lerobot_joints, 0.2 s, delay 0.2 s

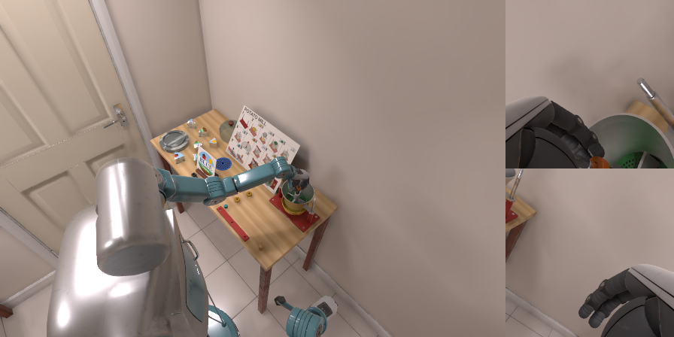R joints 42 39 -41 120 40 -86 35, 458 -164 290, -2 2 -100, 95 32 -2, 40, tips 16 20 124, 24 75 125, 7 75 125. L joints 39 18 -5 67 7 -66 15, 615 369 186, 2 3 -100, -96 -28 -3, 15, tips 15 -32 123, 23 -61 124, 6 -63 124. Torso joints 454. Base. Camera 211 -335 1211, 17 64 -75, 97 -25 0
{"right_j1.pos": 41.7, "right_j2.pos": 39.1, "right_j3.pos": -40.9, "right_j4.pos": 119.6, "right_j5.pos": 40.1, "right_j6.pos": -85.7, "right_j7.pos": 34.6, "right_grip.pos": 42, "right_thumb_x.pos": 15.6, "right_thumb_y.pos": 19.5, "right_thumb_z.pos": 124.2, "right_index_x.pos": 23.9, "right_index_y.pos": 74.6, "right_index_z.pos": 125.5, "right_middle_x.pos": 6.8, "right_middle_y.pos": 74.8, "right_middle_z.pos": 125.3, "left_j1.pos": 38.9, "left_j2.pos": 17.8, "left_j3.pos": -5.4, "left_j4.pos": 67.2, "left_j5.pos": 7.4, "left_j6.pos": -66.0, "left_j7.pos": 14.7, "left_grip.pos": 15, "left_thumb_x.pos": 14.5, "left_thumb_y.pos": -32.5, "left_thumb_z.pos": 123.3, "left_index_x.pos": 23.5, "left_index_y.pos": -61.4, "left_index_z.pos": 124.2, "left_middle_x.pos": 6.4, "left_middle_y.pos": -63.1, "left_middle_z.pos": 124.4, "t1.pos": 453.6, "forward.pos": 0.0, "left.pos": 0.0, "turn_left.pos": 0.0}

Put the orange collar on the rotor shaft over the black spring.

{"right_j1.pos": 41.7, "right_j2.pos": 39.1, "right_j3.pos": -40.9, "right_j4.pos": 119.6, "right_j5.pos": 40.1, "right_j6.pos": -85.7, "right_j7.pos": 34.6, "right_grip.pos": 42, "right_thumb_x.pos": 15.5, "right_thumb_y.pos": 19.7, "right_thumb_z.pos": 124.2, "right_index_x.pos": 23.7, "right_index_y.pos": 74.2, "right_index_z.pos": 125.5, "right_middle_x.pos": 6.7, "right_middle_y.pos": 74.9, "right_middle_z.pos": 125.3, "left_j1.pos": 39.0, "left_j2.pos": 17.8, "left_j3.pos": -5.4, "left_j4.pos": 67.5, "left_j5.pos": 7.4, "left_j6.pos": -66.4, "left_j7.pos": 14.6, "left_grip.pos": 18, "left_thumb_x.pos": 14.5, "left_thumb_y.pos": -31.5, "left_thumb_z.pos": 123.3, "left_index_x.pos": 23.6, "left_index_y.pos": -63.2, "left_index_z.pos": 124.3, "left_middle_x.pos": 6.4, "left_middle_y.pos": -64.8, "left_middle_z.pos": 124.5, "t1.pos": 453.6, "forward.pos": 0.0, "left.pos": 0.3, "turn_left.pos": 0.0}
